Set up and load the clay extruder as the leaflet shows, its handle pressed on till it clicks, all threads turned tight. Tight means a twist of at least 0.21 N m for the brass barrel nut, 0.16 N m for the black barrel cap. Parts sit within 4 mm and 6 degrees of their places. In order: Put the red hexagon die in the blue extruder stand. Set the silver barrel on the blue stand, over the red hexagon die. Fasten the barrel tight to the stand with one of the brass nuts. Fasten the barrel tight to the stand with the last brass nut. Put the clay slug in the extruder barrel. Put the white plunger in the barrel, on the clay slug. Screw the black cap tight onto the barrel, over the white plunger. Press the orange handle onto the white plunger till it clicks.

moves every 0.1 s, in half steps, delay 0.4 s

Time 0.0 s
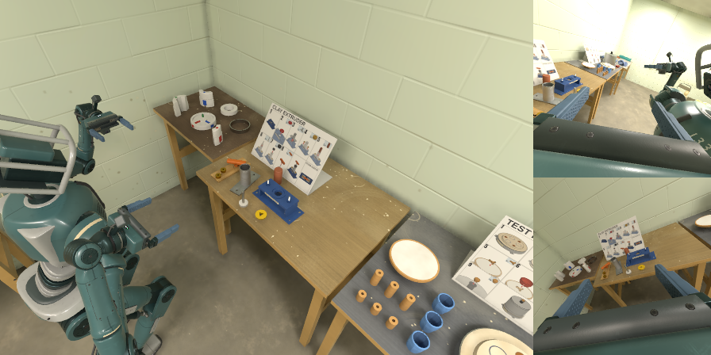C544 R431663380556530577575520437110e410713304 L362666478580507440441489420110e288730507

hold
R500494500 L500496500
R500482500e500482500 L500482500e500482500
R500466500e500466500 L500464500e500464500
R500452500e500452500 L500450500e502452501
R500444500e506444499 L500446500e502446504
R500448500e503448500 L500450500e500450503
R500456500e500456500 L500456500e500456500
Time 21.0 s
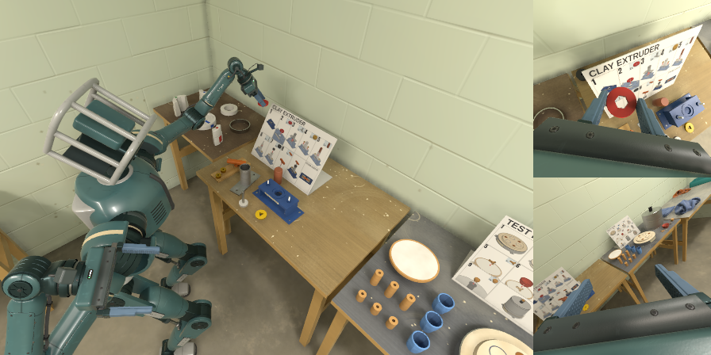C544 R448644321594530515509520403110e377693283 L502675559557582505508500400051e421682534

B513472519
B512473518
B511475516
B511477515
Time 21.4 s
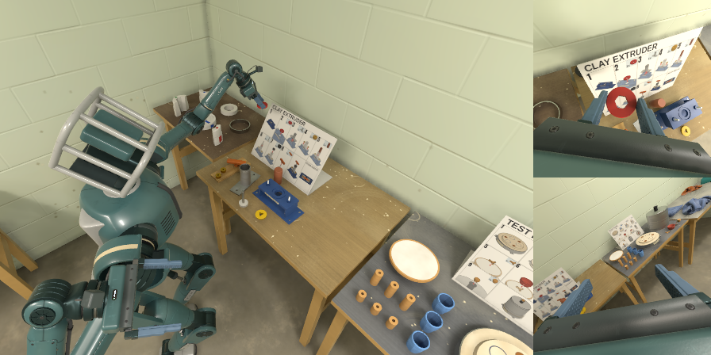C544 R463644313593530521516520403110e394693271 L501675554557582508514500401051e422682524

B510479514
B509481513
B508483511
B507486510
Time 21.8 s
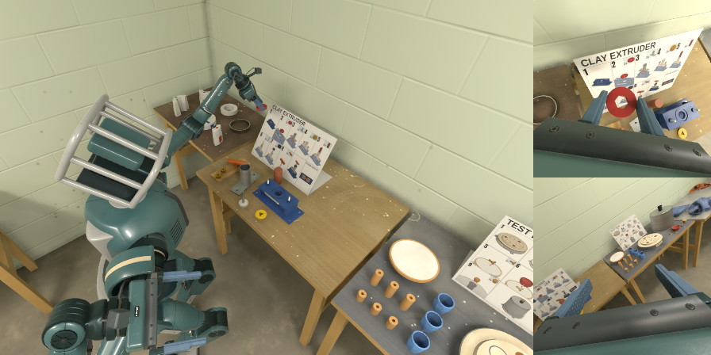C544 R474644307592530526520520404110e409693261 L500675550556582511519500402051e423682516

B506488509
B505489507
B504491505
B503493504
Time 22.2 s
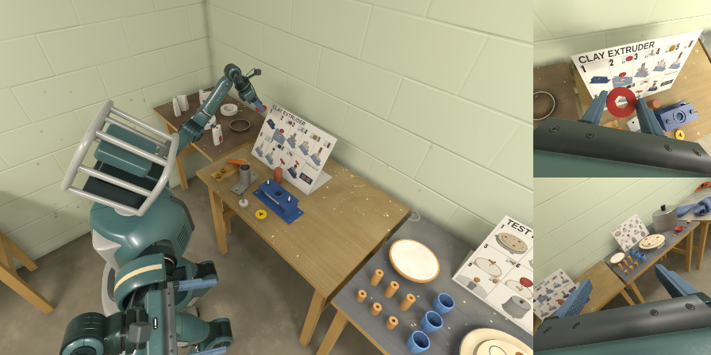C544 R483644304591530529524520405110e420694255 L500675547556582513523500403051e424682510

B502496503
hold
hold
hold
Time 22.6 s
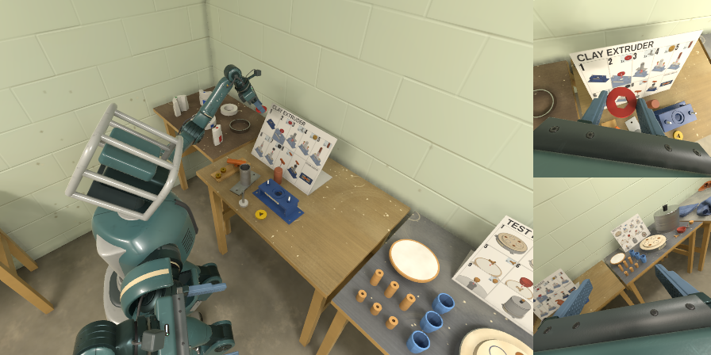C544 R488644302590530531526520406110e426694252 L500675546556582514525500403051e425682507

L504508485500498500500
L508518466
L513532445500494500500
L518542429499492502500
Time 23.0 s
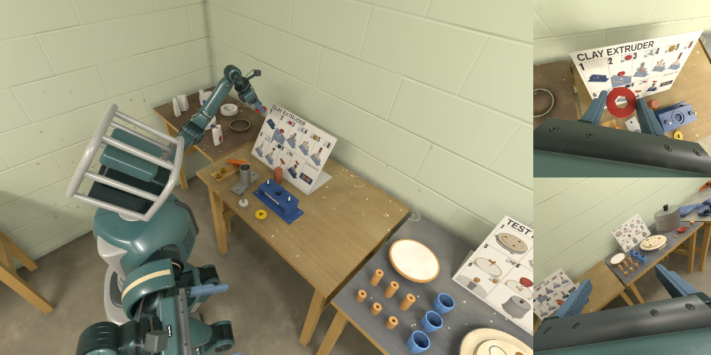C544 R488644302590530531526520406110e427694251 L500675546556582514525500403051e425682506

L523552412499488502500
L526558402499486502500e502552487
L526560397499482502500e498542489
L526562395499480502500e503532490
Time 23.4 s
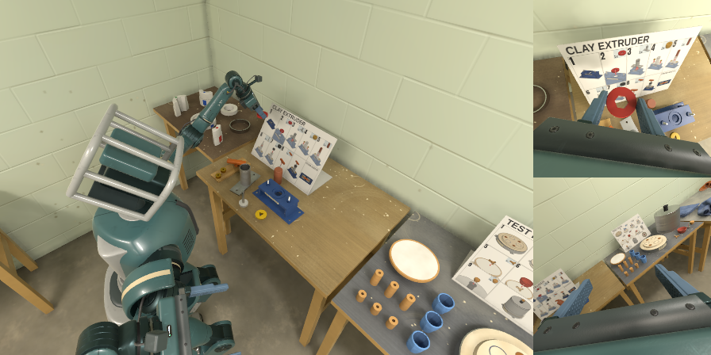C544 R488644302590530531526520406110e427694251 L501679540555582516527500404051e423687506

L525564396499480502500e508526489
L526566397499480502500e517522488
L525566399500478500500e521510488
L525566399498480499500e526504489
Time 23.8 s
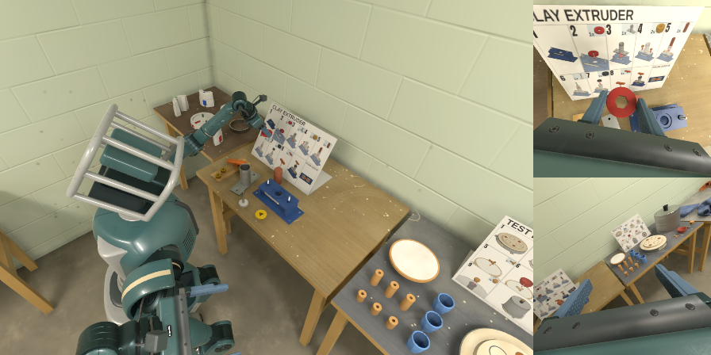C544 R488644302590530531526520406110e427693251 L507692517552582523539500408051e423697504

L524566401498482499500e532502487
L523568405498484499500e539502484
L520564420500486500500e536500485
L515556436500490500500e532504484
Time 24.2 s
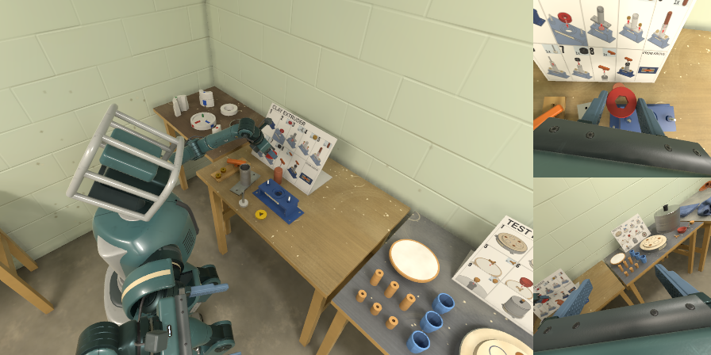C544 R488644302590530531526520406110e427693251 L512706496548582530553501415051e425701501

L509544457500494500500e521510486
L506536475e510506493
L503520490500498500500e503498500
Le500498500
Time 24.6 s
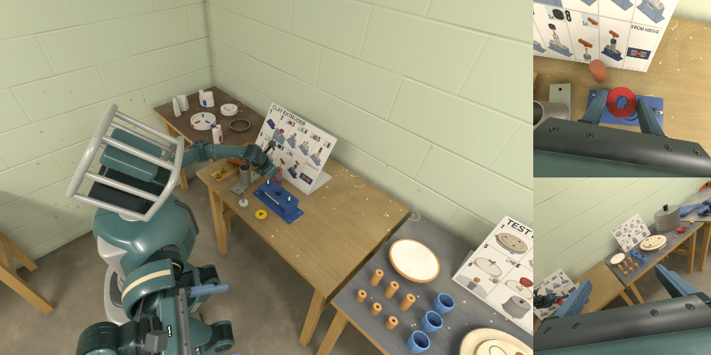C544 R488644302590530531526520406110e427694251 L516719478545582535562500421051e433701498

hold
hold
L505516496500502500500
L510532493
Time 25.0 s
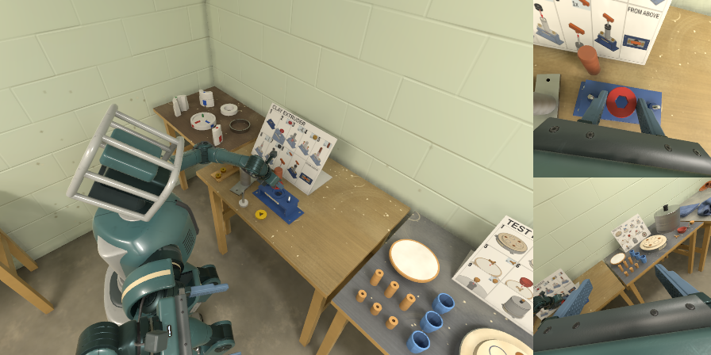C544 R488644302590530531526520406110e427693251 L518725473544582537563500423051e436702497

L510542493500504500500
L508538496
L504534498
L503528500
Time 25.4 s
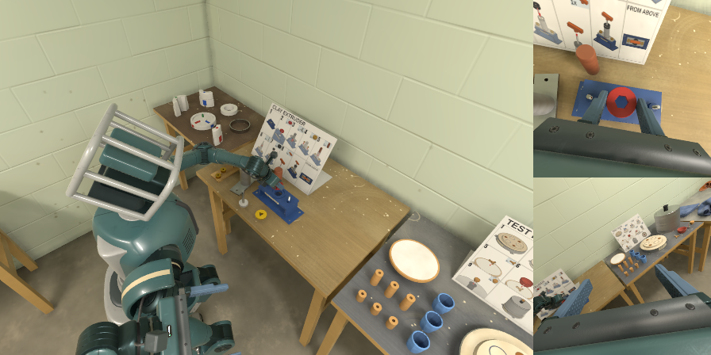C544 R488644302590530531526520406110e427694251 L518726473544582536563500422051e436702496

L500518500
hold
L499506502499500502500
hold
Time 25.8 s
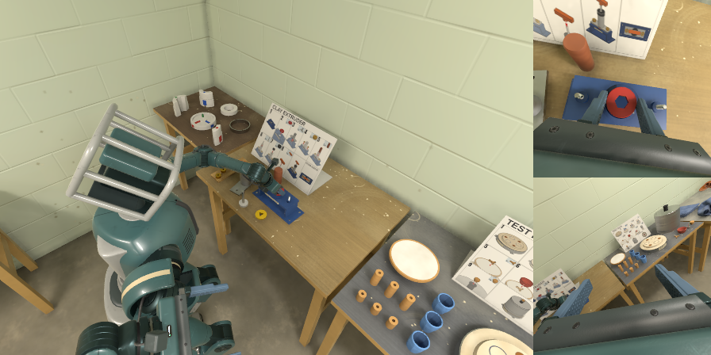C544 R488644302590530531526520406110e427694251 L520735472545582535562500421051e435705495

hold
L499506502499500502512
hold
hold
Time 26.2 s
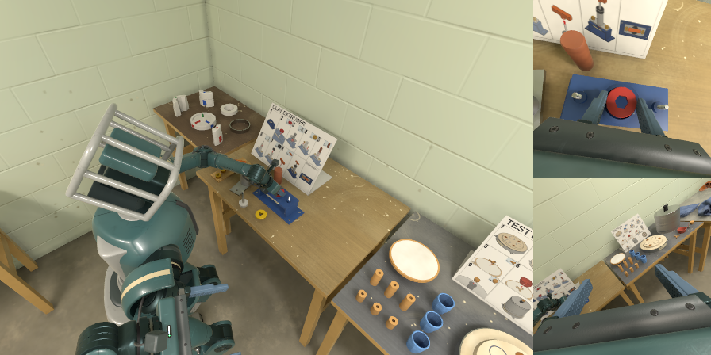C544 R488644302590530531526520406110e427694251 L520736472545582535562500421051e435706495

L496506505
hold
hold
L488490499
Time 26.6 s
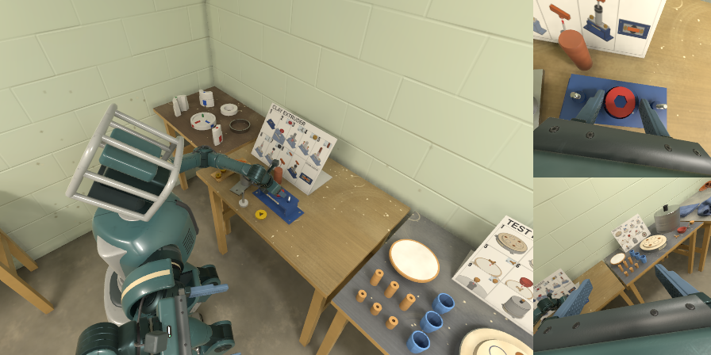C544 R488644302590530531526520406110e427694251 L520736471545582535561500421061e435706495

L476474495499494502500
L457454498494486501500
L436448512489474504518e483458527
L416454540487460508500e462436544
L402464564484446511500e447428548
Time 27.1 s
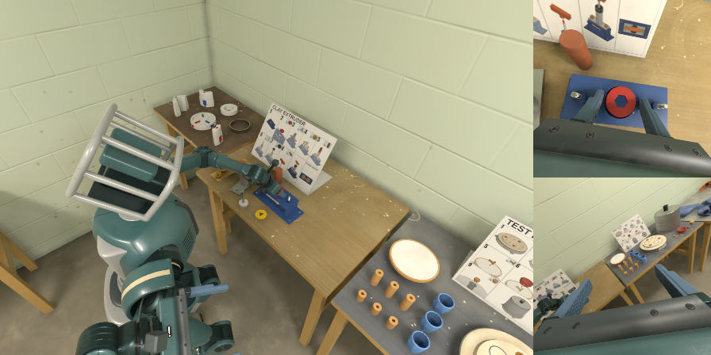C544 R488644302590530531526520406110e427694251 L520736471545582535561500421063e435706495

L397476578483438512500e435440541
L399484582484438511500e429448532
L412490574491448508500e429462525
L428494564495462506500
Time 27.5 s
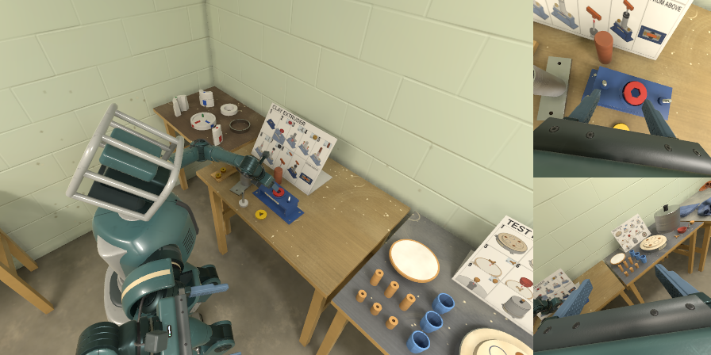C544 R488644302590530531526520406110e427694251 L510727472539585536571497430074e431698500

L450496547496476505500
L465498534498486503500
L482498517
L494500505502498501500
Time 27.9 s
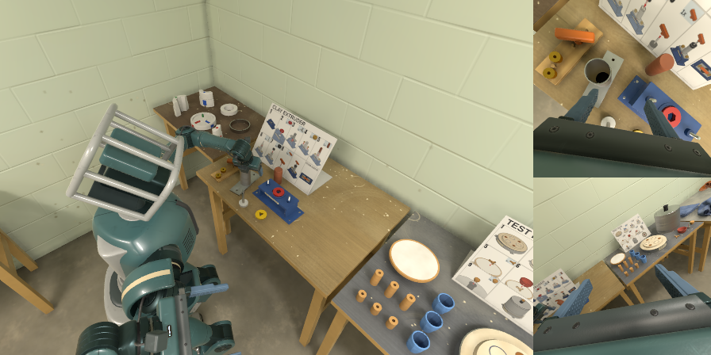C544 R488644302590530531526520406110e427694251 L487722490515591539595498469081e416688507

L500500500
hold
L502502501500500500484
L502516507
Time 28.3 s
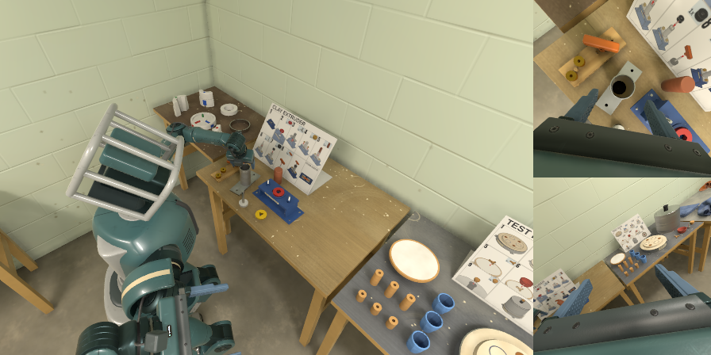C544 R488644302590530531526520406110e427694251 L479722497508592539598500480081e408685509

L502534514
L501544518
L503546520
L503546520
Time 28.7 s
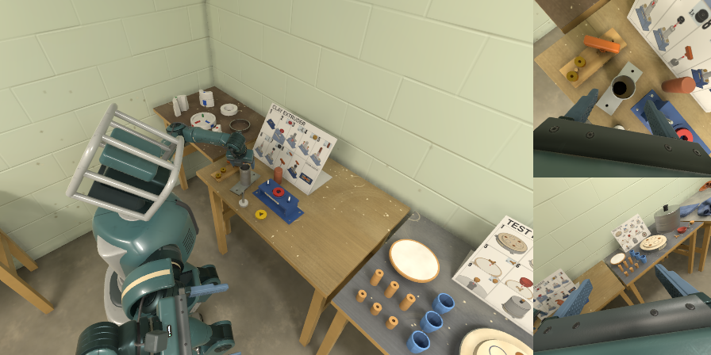C544 R488644302590530531526520406110e427694251 L479722497508592539598500481078e408685509

L503546520
L502540517
L505530514
L502518507
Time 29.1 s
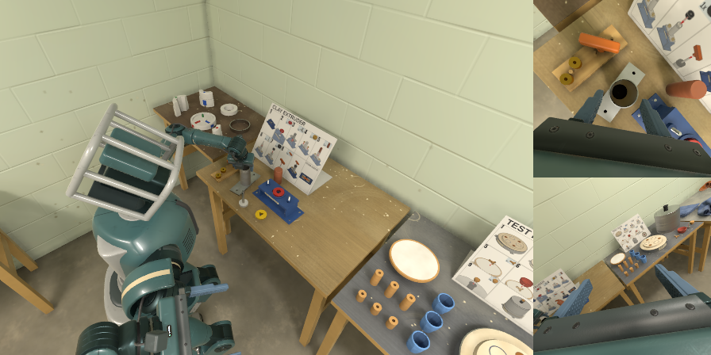C544 R488644302590530531526520406110e427694251 L479730501507592539598500481065e406687508

hold
hold
hold
L500500500500500500475
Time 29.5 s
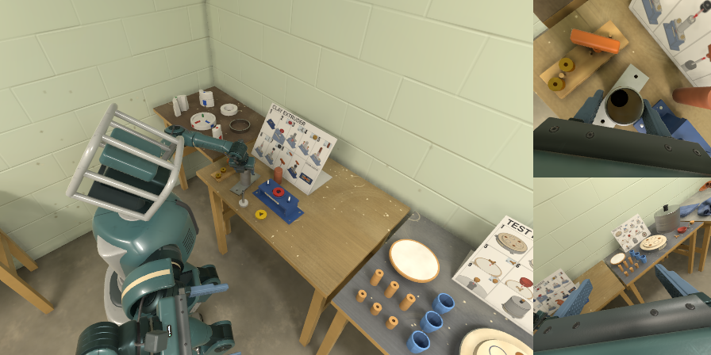C544 R488644302590530531526520406110e427694251 L480737504507592539598500481065e405689508

hold
hold
hold
hold
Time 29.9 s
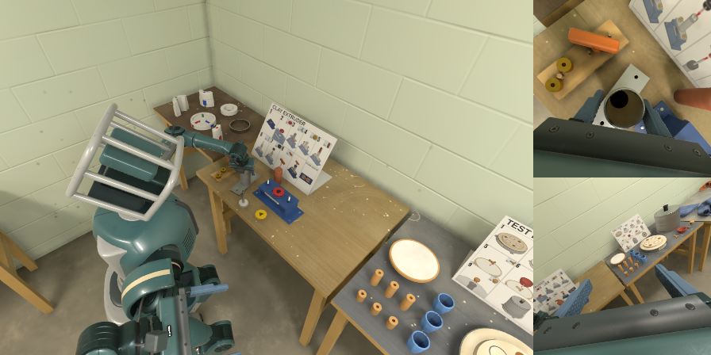C544 R488644302590530531526520406110e427694251 L480739504508592539598500481065e405689508

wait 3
L502482501
L503462502499504502500
L514438505495522504500
L522424507492542507500
L535414503488564509500
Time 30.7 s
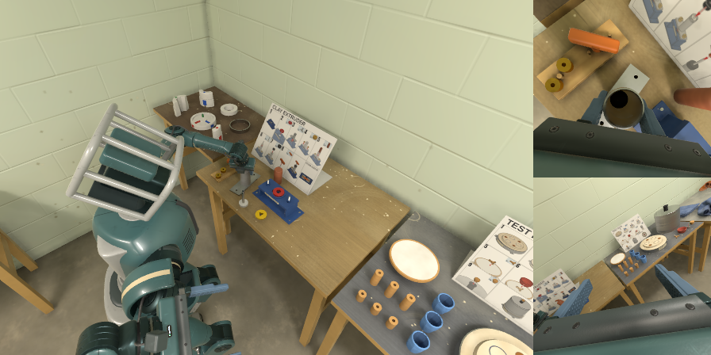C544 R488644302590530531526520406110e427694251 L480739504508592539598500481052e405689508

L544412495487582508500
L552420481488592506500
L555430469492596501500
L559444457494596498500
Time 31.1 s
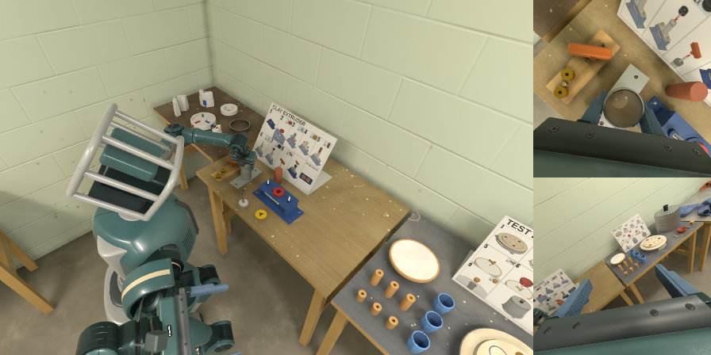C544 R488644302590530531526520406110e427694251 L483728505510593534594502466052e406686509

L562456447495596494500
L563472435498594489500e546496492
L561484428500590483500
L549500427502576484500
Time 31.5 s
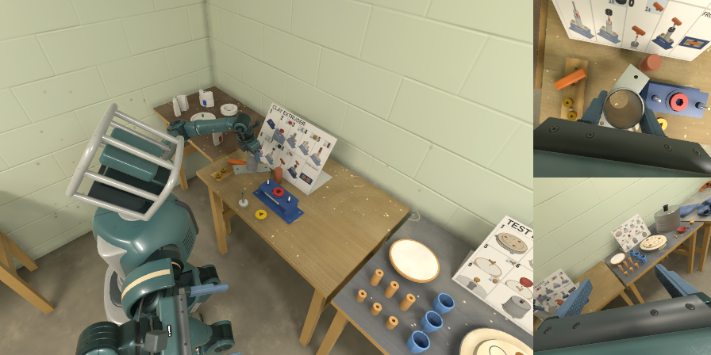C544 R488644302590530531526520406110e427694251 L493712502522596516556501417052e411683509

L536510432501558486500
L517518448503538490500
L501518466500522493500
L495512484500510497500
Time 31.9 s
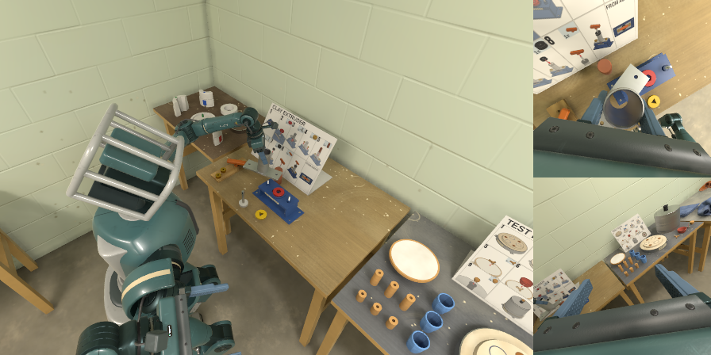C544 R488644302590530531526520406110e427694251 L506706489532595495492497400052e420682507

L496504495500504500500
L500498500
hold
L501498498
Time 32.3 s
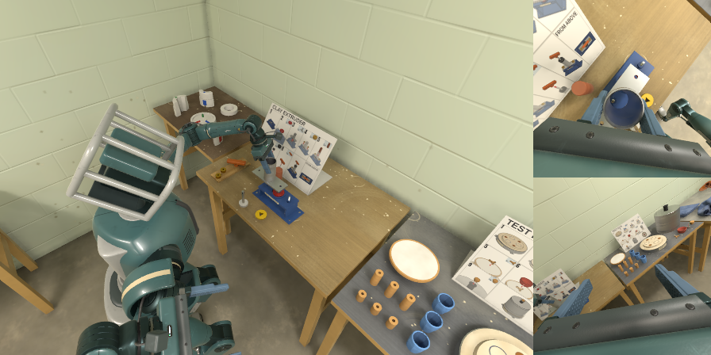C544 R488644302590530531526520406110e427694251 L510709478537592485462500408052e423685506

L516500489
L531504478
L541506471
L541508471498498499500
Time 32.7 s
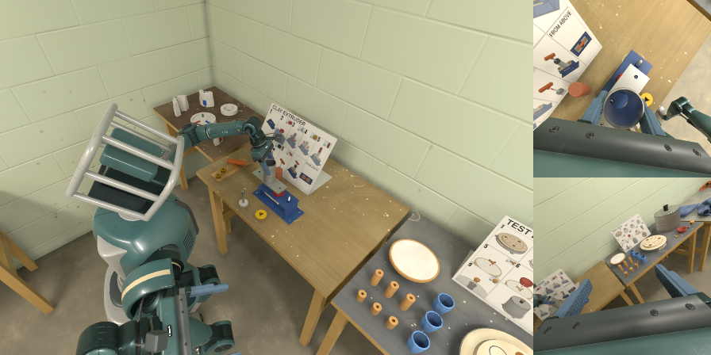C544 R488644302590530531526520406110e427694251 L510710478536592484460500408052e422686506

L532512477
L519518484
L508522493500500500500
L501524498
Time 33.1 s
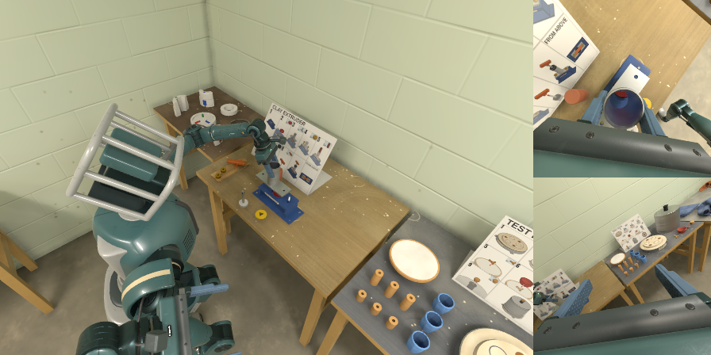C544 R488644302590530531526520406110e427694251 L514711475536592484460500408052e428686504

L500526500
L500522500
L500512500
hold
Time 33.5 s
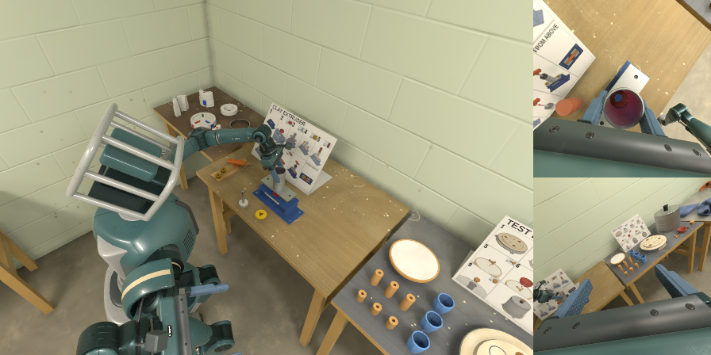C544 R488644302590530531526520406110e427694251 L520715470537592484461500408052e433688502

L499502502
hold
L500504500500500500517
L500504500
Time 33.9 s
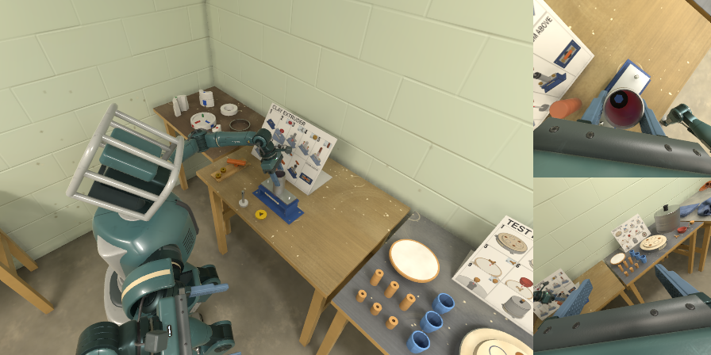C544 R488644302590530531526520406110e427694251 L520719470537592484461500408052e432690502

hold
hold
hold
hold
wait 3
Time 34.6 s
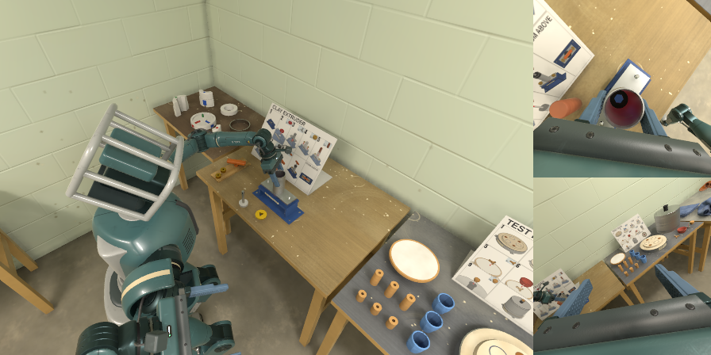C544 R488644302590530531526520406110e427694251 L520719470537592484461500408056e432690502

hold
L493482502
L485462506
L474438511
L464430515499496502500
L447438525499488504500
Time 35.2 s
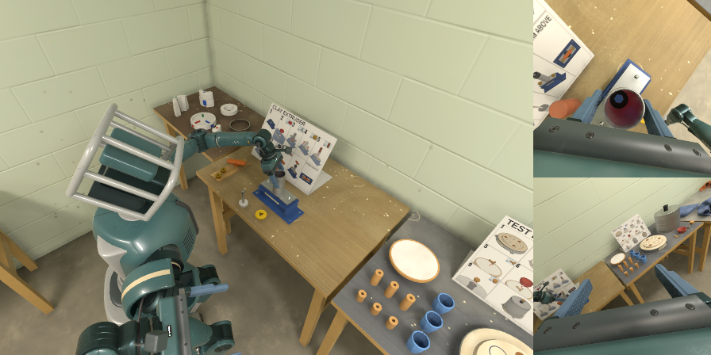C544 R488644302590530531526520406110e427694251 L520719470537592484461500408069e432690502

L427460535500480507500
L407488545497470510500
L393514553496460512489
L388536557498452513500
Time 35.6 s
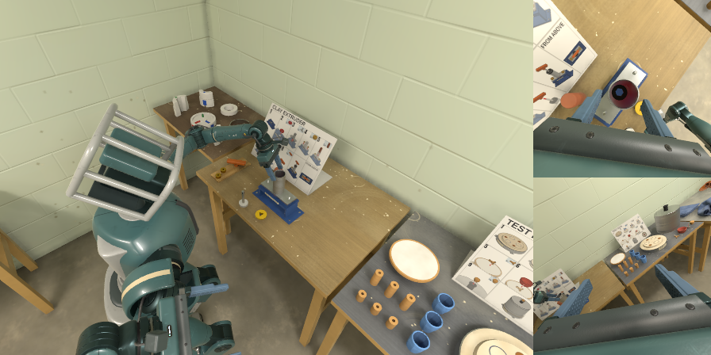C544 R488644302590530531526520406110e427694251 L516708472537592484461500408069e429686504

L388548557498446513500
L391556556498444513500
L394558556499442512500
L396564552500442510500
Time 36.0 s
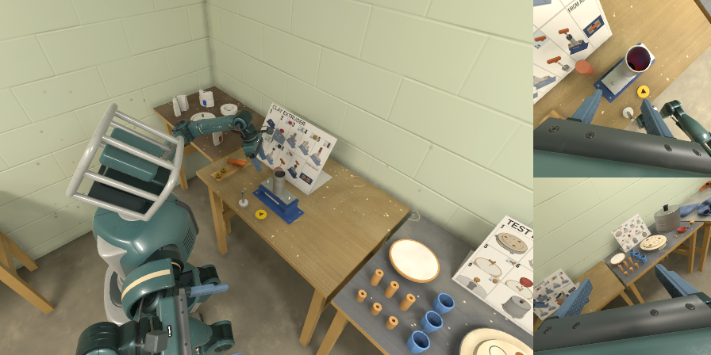C544 R488644302590530531526520406110e427694251 L500704480534593489477497403069e413682509

L398568554501444508500
L402570552502448507500e409454468
L407570551504454505500e431456466
L422566544503464502500e445460469
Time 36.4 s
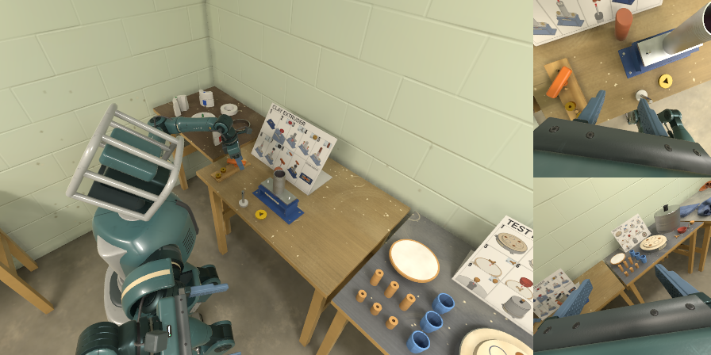C544 R488644302590530531526520406110e427694251 L475716493527596501522495403058e387677508

L437560535503474502500e467468478
L459548525502482501500e484482488
L477536518502490501500e495494496
L488520509
